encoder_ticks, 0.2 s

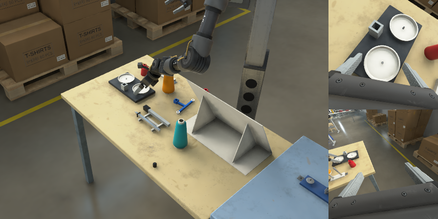R joints 6 61 -51 110 4 -5 -141, 462 -277 251, 69 58 -42, 67 -73 10, 110. L joints 6 38 -51 86 -1 -35 -126, 448 299 38, 56 -10 -82, -16 -99 1, 108. Torso joints 940. Camera -158 1782 1211, 23 -73 -64, -95 -31 1
2113,2743,1465,3305,2088,1995,443,110,2114,2484,1466,3030,2038,1651,611,108,940

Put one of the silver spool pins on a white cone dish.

2114,2742,1465,3304,2088,1995,444,110,2145,2487,1498,3077,1957,1575,675,108,940
